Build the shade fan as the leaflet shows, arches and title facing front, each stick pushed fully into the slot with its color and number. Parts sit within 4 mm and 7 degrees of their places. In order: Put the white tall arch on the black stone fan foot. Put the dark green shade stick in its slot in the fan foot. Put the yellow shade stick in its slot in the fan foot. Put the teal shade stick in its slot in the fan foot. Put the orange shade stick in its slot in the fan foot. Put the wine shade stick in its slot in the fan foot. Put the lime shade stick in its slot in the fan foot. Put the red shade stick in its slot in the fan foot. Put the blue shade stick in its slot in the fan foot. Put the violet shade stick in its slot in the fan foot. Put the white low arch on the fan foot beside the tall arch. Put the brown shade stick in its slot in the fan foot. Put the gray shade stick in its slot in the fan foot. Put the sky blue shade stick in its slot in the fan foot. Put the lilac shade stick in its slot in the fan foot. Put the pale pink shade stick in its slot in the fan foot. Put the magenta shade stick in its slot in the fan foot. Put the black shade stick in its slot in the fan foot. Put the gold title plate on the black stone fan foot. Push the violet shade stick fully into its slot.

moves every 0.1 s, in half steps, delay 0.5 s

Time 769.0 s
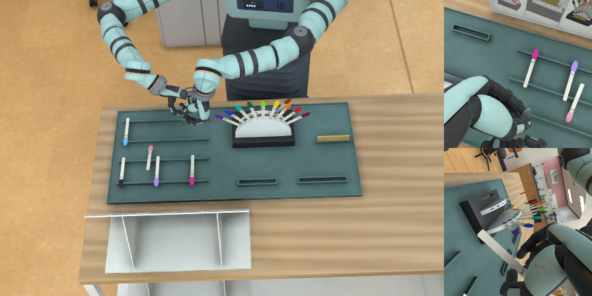C555 R456864535520589459598480502010t514523591i515556592m506536562e396835617 L456860528427564523447425539000t513466603i517454603m503455602e542819561

R424566477522502517500 L537488510483522494500
R414572480522502517500 L547478512477528491500
R404570491522500517500 L555472514473532489500
R397560506522498515500 L558468517471536489500
R393542524521498512500 L560468519471536489500
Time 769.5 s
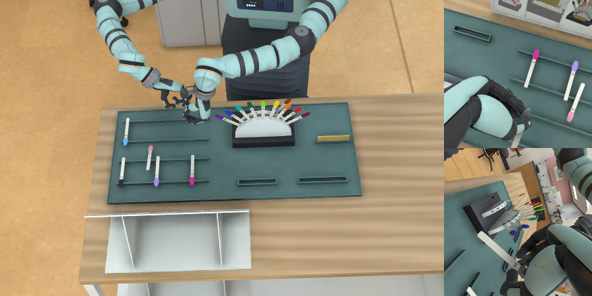C555 R445865536512593466599487499010t514523591i515556592m506536562e395830617 L459859529429567524447428545000t513466603i517454603m503455602e546818559

R395530536521498511500 L558470521471536487500
R414526544519500508500 L555476527469538486500
R439528543515500506500 L548486534469538486500
R467530526510498503500 L525506541471538487500
R491530511506498501500e516530486 L499528544471536487500
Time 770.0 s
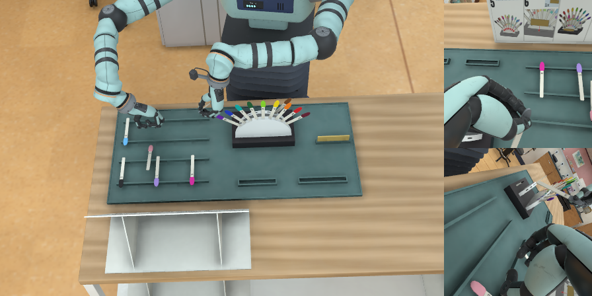C555 R420882534502599485600498499010t514523591i515556592m506536563e399834611 L472854532442578524458446573000t513466603i517454603m503455602e562813554

R502518502 L483540538471536489500
L480544532473534489500
R504496502 L487540523475528491500
L498534516481524494500
L511526509489514495500
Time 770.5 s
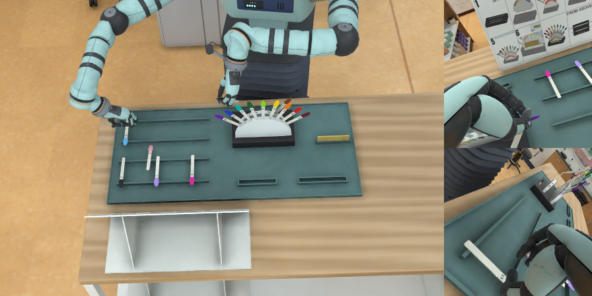C555 R402892543498600499600502500010t514523591i515556592m506536563e401838609 L483854541462591515487478597000t513466603i517454603m503455602e571811552

L518518504496506498500
L514508502
hold
hold
hold
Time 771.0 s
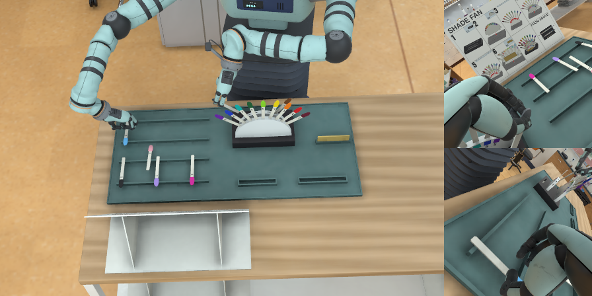C555 R402893543498600500600502500010t514523591i515556592m506536563e401839609 L480865546472596505509498600000t513466603i517454603m503455602e568818552

hold
hold
L502496500498500500500
hold
hold
R504506502 L509504507500498504500
